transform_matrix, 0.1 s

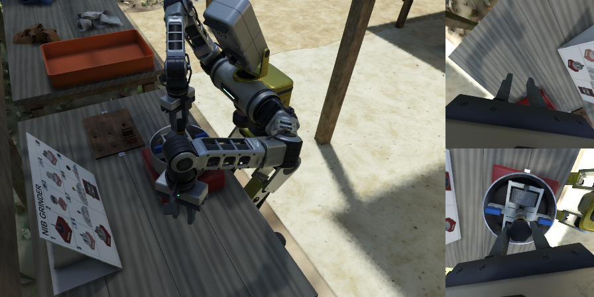R 336 48 253, 0 0 -100, -93 -36 0, 42. L 500 411 281, 0 0 -100, 58 -82 0, 30. Base. Camera 709 898 990, -40 -62 -68, -86 52 3
right matrix: 0.362 -0.932 0.000 0.336 -0.932 -0.361 0.005 0.048 -0.004 -0.002 -1.000 0.253; gripper: 0.042
left matrix: 0.817 0.576 0.003 0.500 0.576 -0.817 -0.001 0.411 0.002 0.002 -1.000 0.281; gripper: 0.030
base: 0.000 0.000 0.000

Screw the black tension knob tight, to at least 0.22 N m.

right matrix: 0.363 -0.932 -0.005 0.335 -0.932 -0.363 -0.001 0.047 -0.001 0.005 -1.000 0.253; gripper: 0.052
left matrix: 0.817 0.576 0.004 0.500 0.576 -0.817 0.000 0.410 0.003 0.002 -1.000 0.281
